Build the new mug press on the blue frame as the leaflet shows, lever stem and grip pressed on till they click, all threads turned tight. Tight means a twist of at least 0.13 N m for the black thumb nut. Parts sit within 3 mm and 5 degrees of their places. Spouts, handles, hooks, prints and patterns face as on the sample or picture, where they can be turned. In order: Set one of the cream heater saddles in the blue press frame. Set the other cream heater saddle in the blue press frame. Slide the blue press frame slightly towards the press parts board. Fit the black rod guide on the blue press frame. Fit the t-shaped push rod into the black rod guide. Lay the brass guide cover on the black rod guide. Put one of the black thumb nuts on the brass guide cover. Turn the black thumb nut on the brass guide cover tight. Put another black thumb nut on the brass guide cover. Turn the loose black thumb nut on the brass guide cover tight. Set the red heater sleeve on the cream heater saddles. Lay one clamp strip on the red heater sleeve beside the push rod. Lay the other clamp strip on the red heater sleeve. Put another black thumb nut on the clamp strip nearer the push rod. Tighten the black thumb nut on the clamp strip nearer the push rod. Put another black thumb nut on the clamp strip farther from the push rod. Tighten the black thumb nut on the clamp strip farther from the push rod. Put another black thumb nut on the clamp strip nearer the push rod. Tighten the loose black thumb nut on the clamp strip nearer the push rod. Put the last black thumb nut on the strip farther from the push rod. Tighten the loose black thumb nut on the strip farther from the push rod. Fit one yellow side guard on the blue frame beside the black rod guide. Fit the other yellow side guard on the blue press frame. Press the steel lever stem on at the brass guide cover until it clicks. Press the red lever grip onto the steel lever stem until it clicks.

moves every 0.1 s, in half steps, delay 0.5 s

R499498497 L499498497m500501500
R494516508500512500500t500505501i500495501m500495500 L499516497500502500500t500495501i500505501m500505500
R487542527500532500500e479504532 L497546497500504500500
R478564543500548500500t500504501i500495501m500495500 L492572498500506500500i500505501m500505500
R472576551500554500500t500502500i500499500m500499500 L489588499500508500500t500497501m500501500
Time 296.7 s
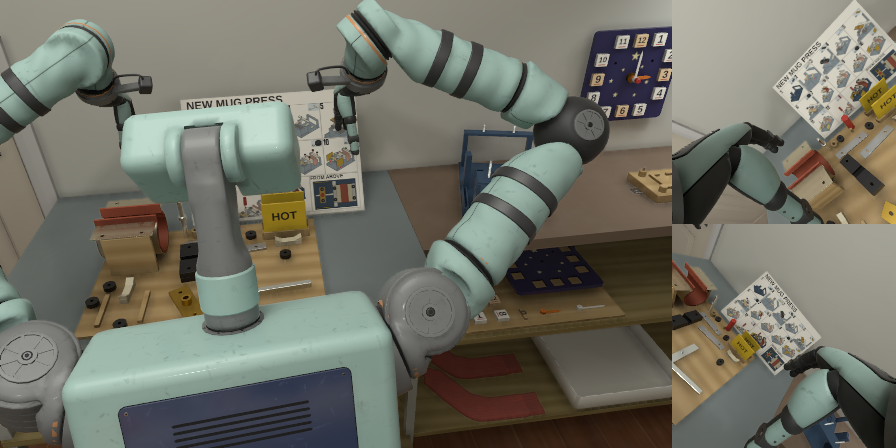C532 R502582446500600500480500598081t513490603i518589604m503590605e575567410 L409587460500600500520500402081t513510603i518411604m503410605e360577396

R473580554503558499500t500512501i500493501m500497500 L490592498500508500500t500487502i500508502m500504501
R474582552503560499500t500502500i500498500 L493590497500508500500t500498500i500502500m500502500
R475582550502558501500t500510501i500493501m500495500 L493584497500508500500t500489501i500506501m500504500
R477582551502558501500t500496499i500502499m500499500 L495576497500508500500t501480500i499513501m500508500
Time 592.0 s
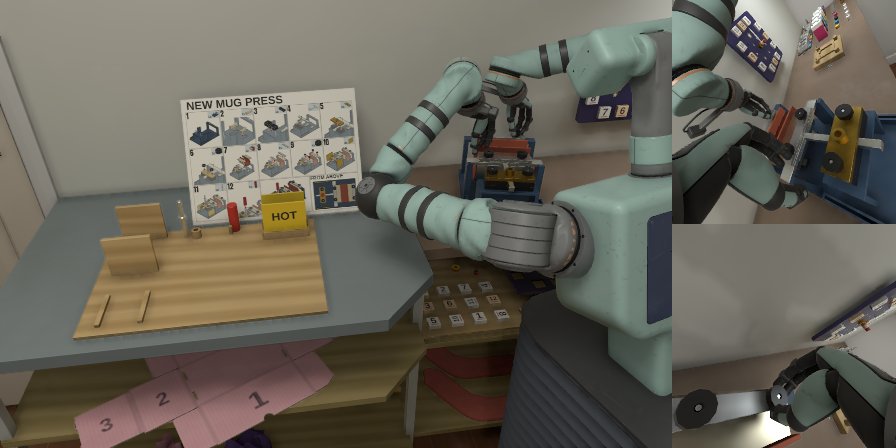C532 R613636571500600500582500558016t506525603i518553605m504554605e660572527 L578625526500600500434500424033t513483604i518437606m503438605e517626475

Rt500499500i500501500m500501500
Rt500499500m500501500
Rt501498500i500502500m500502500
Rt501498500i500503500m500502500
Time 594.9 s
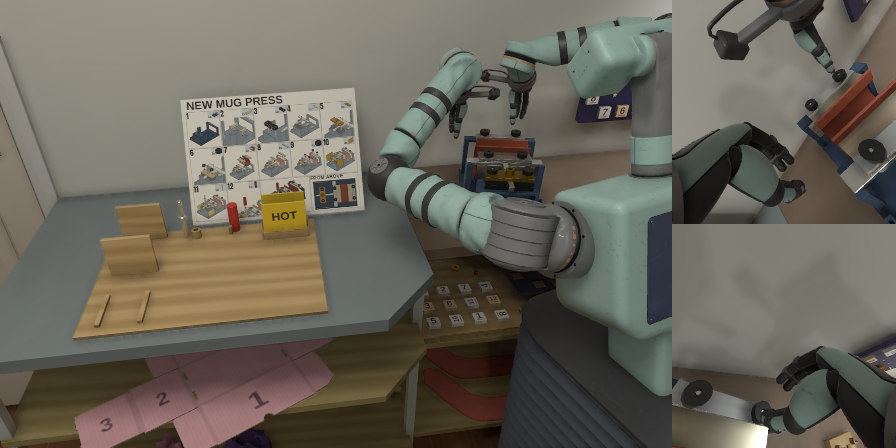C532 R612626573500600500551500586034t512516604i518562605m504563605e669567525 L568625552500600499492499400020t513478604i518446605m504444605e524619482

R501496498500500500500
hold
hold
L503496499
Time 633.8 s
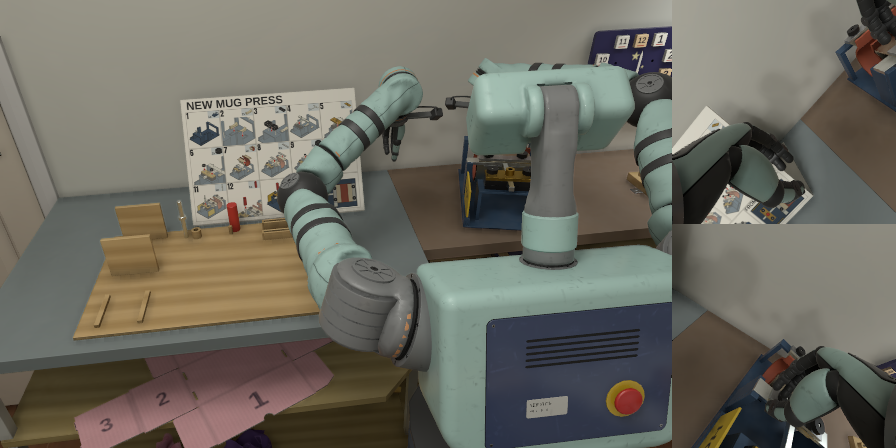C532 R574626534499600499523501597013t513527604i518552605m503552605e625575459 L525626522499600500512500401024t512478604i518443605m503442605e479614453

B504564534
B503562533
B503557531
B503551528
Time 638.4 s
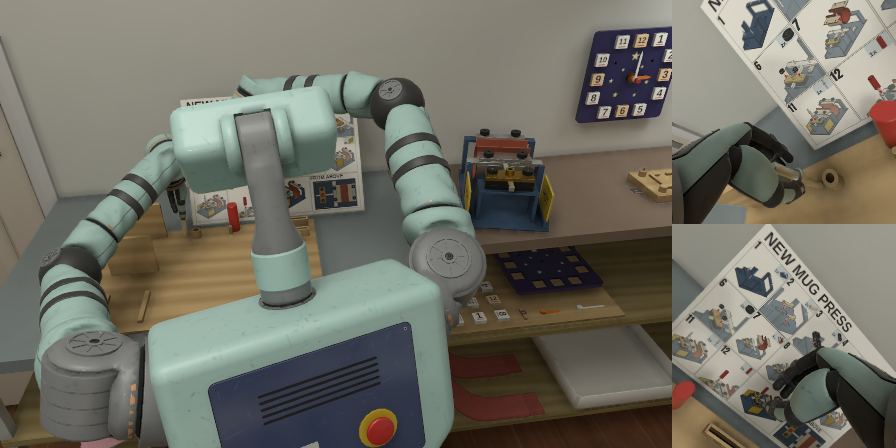C532 R455625518500600500497500600013t513527604i518552605m503552605e524575460 L408649504500600500545500411024t512478604i518443605m503442605e390625416

Lt500496500i500505500m500506500
Lt500496500i500505500m500506500
Lt500496500i500506500m500506500
Lt500498499i500503499m500501499
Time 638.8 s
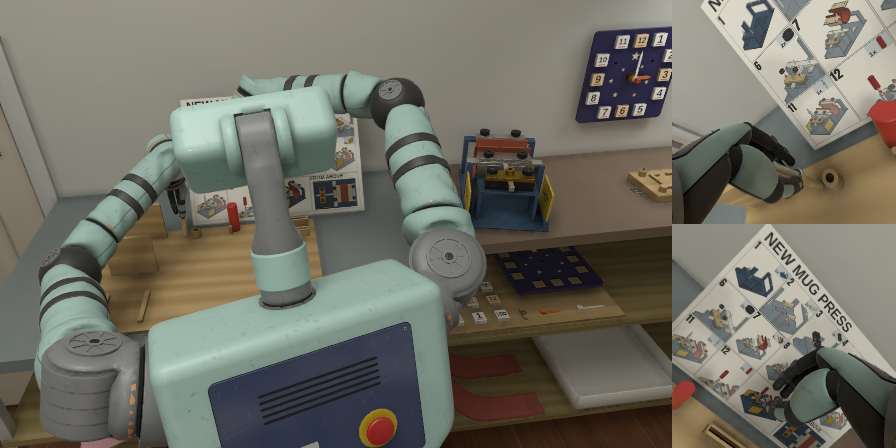C532 R455625518500600500497500600013t513527604i518552605m503552605e524575460 L408649504500600500545500411013t513474604i518448605m503448605e390625416

Lt501493497i499504497m501501498
Lt501487495i499506496m501502497
Lt501489496i499505497
Lt501493498i500505498m500502499
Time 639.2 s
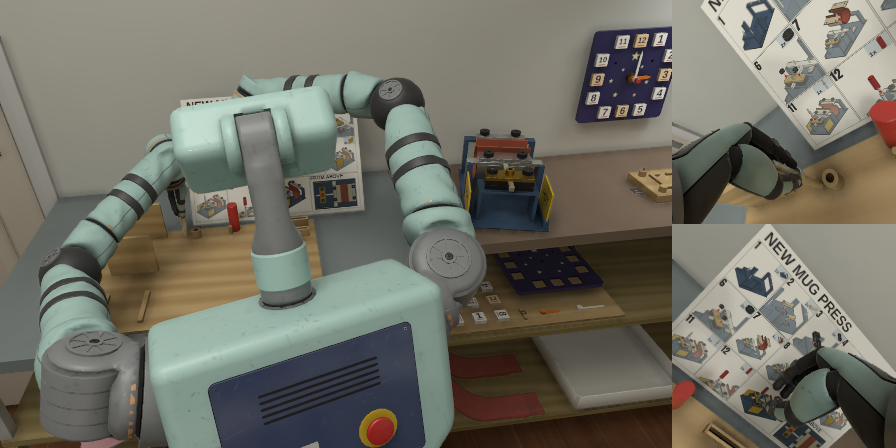C532 R455625518500600500497500600013t513527604i518552605m503552605e524575460 L408649504500600500545500411005t513471605i518453606m503454606e390625416

Li500506498
hold
hold
hold
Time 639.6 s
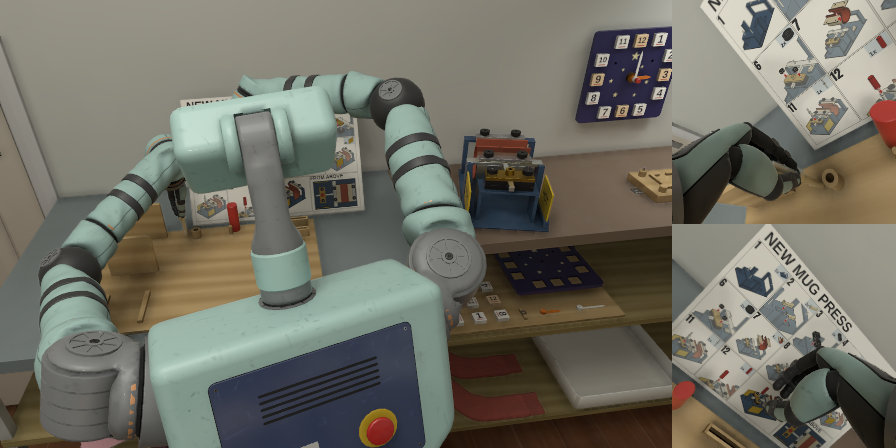C532 R455625518500600500497500600013t513527604i518552605m503552605e524575460 L408649504500600500545500411002t513469604i518454605m504455605e390625416

hold
L500494496
hold
L500496496
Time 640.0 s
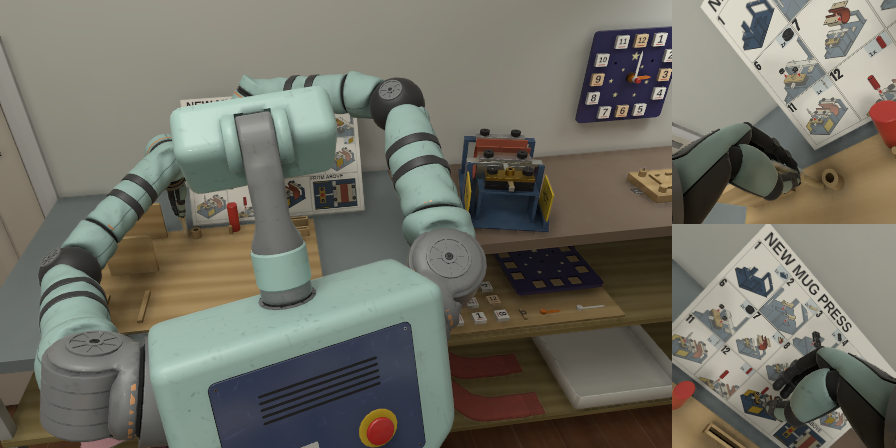C532 R455625518500600500497500600013t513527604i518552605m503552605e524575460 L408649504500600500545500411003t513469604i518454605m503455605e390625416

hold
hold
Rt500497500i500503500m500503500 L502474496
Rt500492500i500509500m500509500 L503448493
Rt500488500i500512500m500512500 L508432473500502500500
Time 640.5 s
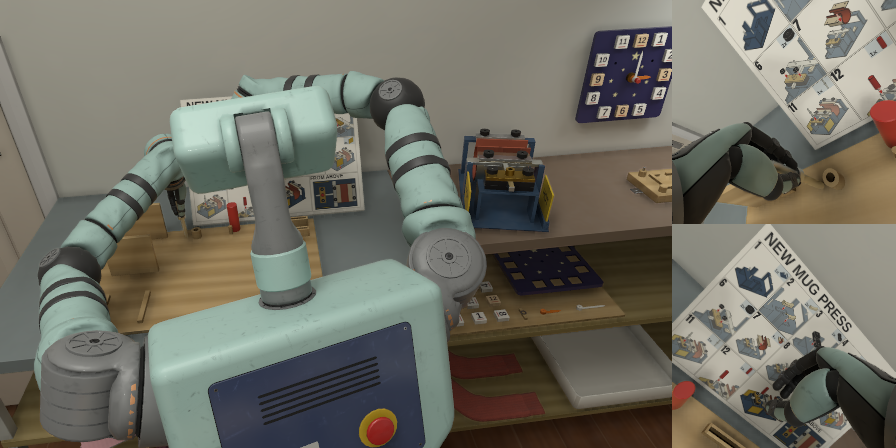C532 R455625518500600500497500600013t513527604i518552605m503552605e524575460 L408649504500600500545500411003t513469604i518454605m503455605e389625416

L516426450500504500500
L521426435500506500500t502491497i499506498
R495500496500498500500 L523426431500508500500t502490497i499507497m500503499
R469514486500484500500 L522424433500508500500t502489497i499508497
R441530475500468500500 L519420440498506499500
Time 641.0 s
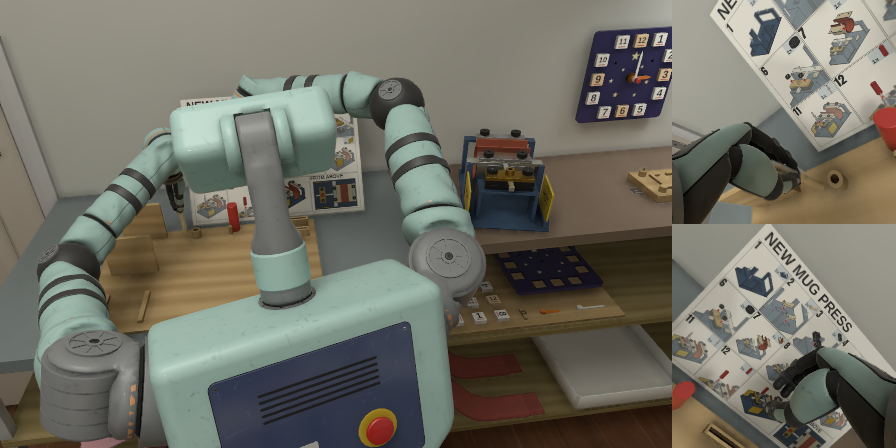C532 R455625518500600500497500600018t513524604i518554605m503555605e524575460 L408644504500600500545500411003t513469604i518454605m503455605e390622417

R422542469500458500500 L513420458
R419548469502456501500 L509426476498502499500
R444556479501462503500 L506454487
R473558487499470502500 L503482493
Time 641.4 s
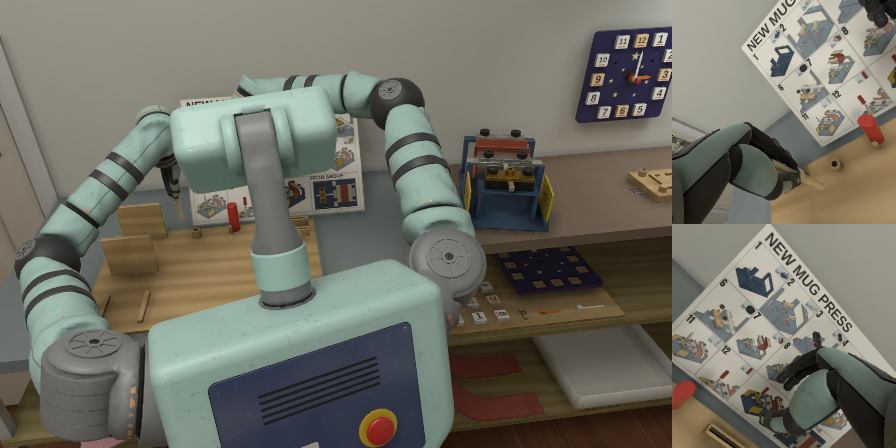C532 R455625517500600500496500600037t513515604i518564605m503564606e523575460 L412629491500600501541501409002t513469604i518454605m503455605e383617413

R490536493499484502500
hold
L502496496
R502496496
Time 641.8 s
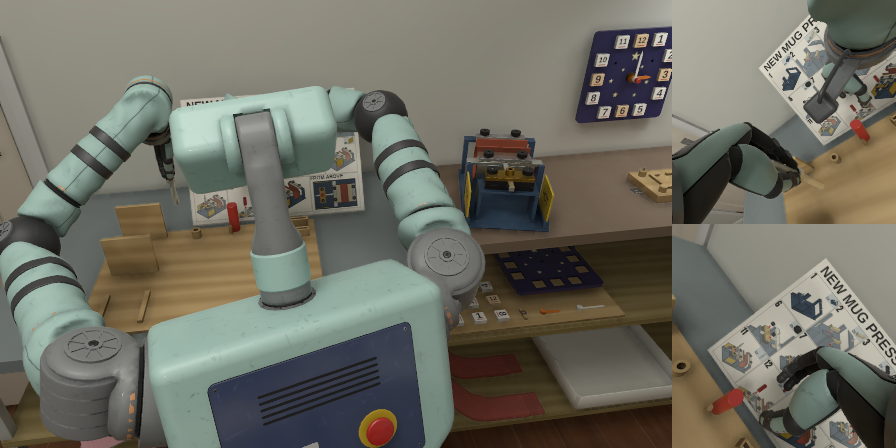C532 R439635512501600500468500595037t513514604i518564605m503564606e516581462 L414612482500600501538501407002t513468604i518454605m503455605e381605411

hold
hold
L503498499
hold
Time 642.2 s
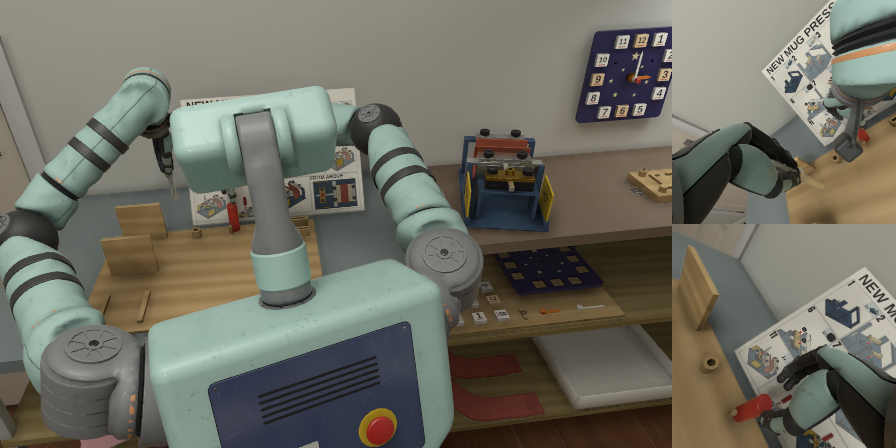C532 R435643511500600500456500590037t513514604i518564605m503564606e515587464 L415611482500600500538500407002t513468604i518454605m503455605e381604411

hold
hold
R503512497503498499500
R503526497
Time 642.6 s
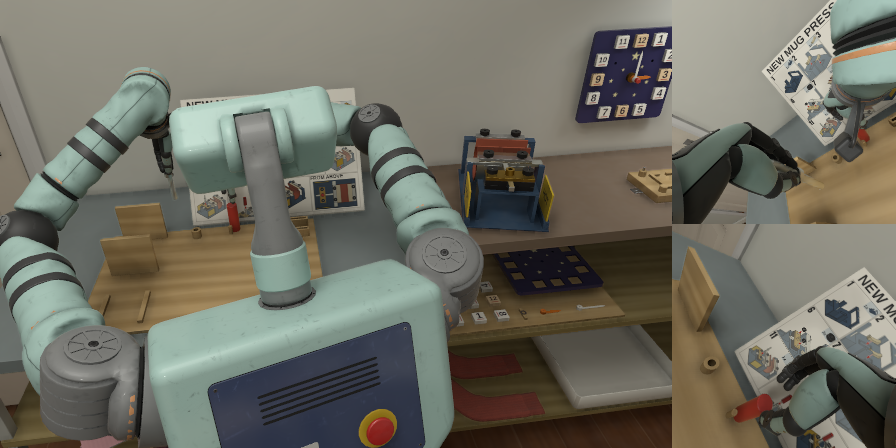C532 R435643511500600500456500590037t513514604i518564605m503564606e515587464 L415611482500600500538500407002t513468604i518454605m503455605e381604411

R503534497
R502536496
R502532496
R503522499
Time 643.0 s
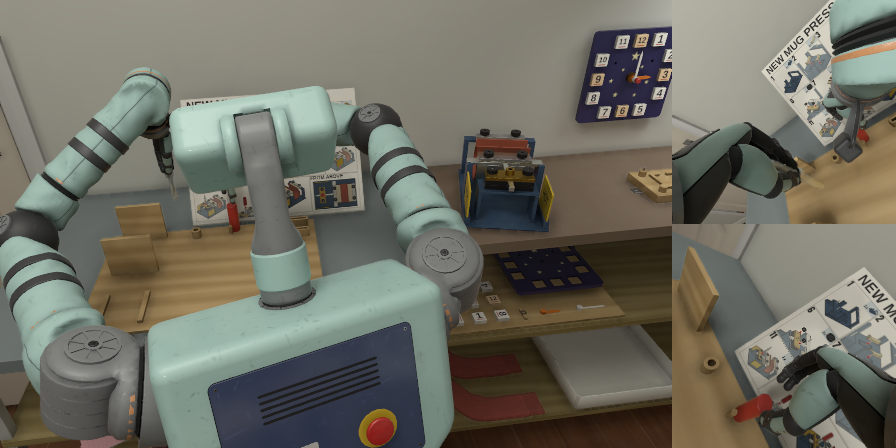C532 R435643511500600500456500590037t513514604i518564605m503564606e515587464 L415611482500600500538500407002t513468604i518454605m503455605e381604411

R503510499
hold
hold
R502496496
